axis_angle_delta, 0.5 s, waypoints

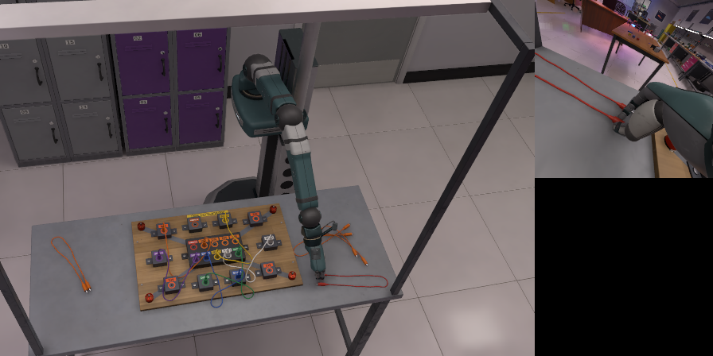R -21 750 14, -24 6 -97, 24 97 0, 0, tips 16 37 123, 16 58 124, 6 44 68. Base. Camera 619 1688 1846, -24 -59 -77, -96 25 10

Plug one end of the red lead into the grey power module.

position: 0.5 -1.0 1.9; rotation: -0.27 -0.04 -0.96 0.3; thumb: 0.0 0.9 -0.3; index: 0.1 -0.8 -0.2; middle: 0.0 0.0 -0.3
base: 0.0 0.0 0.0
